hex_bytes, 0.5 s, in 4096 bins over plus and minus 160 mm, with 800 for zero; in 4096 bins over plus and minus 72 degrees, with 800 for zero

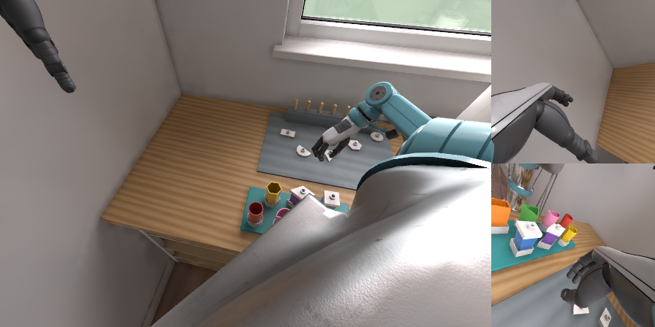R 265 552 433, 0 100 -2, -98 0 -21, 22, tips 15 29 124, 21 66 125, 4 66 125. L -265 159 287, 0 100 0, 64 0 -77, 96, tips 15 12 123, 21 -106 124, 4 -106 125. Base. Head -40 54. Camera 659, 0 81 59, 100 0 0

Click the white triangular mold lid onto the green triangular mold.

51C4F49D27FB7F5AC2BD37FE7E980C80080C80D800813801800800800800800800000800800800800800800800800800800800800800800
